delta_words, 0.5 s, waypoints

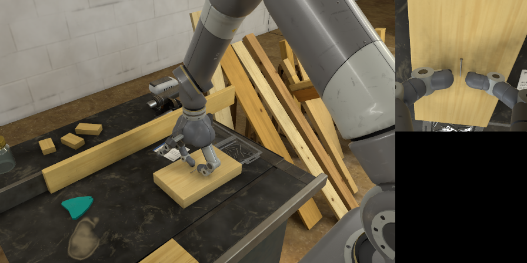R -14 633 759, 1 100 0, -72 1 69, 14, tips 0 -22 157, 30 119 162, 0 16 158, -30 119 162. Camera 676, -1 56 83, 100 1 0

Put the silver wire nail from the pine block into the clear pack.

R left 1 down 9 tipaway 0t500502501i500505496m500502502r500505495
